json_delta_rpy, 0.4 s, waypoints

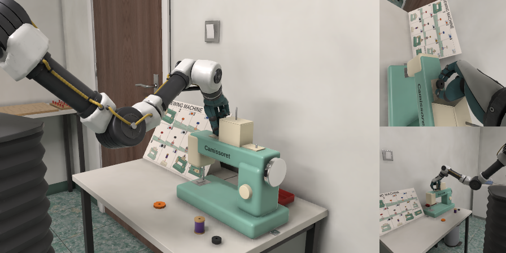R 609 -371 258, 11 -21 -97, 89 46 0, 29, tips 15 25 125, 24 69 125, 6 68 125, -10 41 66, -21 39 59. Base. Camera -429 -879 559, 84 49 -24, 51 -86 1

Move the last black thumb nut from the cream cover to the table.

{"arm": {"position": {"x": 0.2, "y": 0.2, "z": -0.4}, "rotation": {"roll": -0.2, "pitch": 0.1, "yaw": -0.4}, "grip": 0.08, "thumb": {"thumb_x": 0.0, "thumb_y": 4.2, "thumb_z": -0.9}, "index": {"index_x": 0.1, "index_y": -3.7, "index_z": 0.1}, "middle": {"middle_x": 0.0, "middle_y": -3.8, "middle_z": 0.1}, "ring": {"ring_x": 0.0, "ring_y": 0.0, "ring_z": 0.2}, "little": {"little_x": 0.2, "little_y": 0.2, "little_z": -0.9}}, "base": {"forward": 0.2, "left": 0.0, "turn_left": 0.0}}
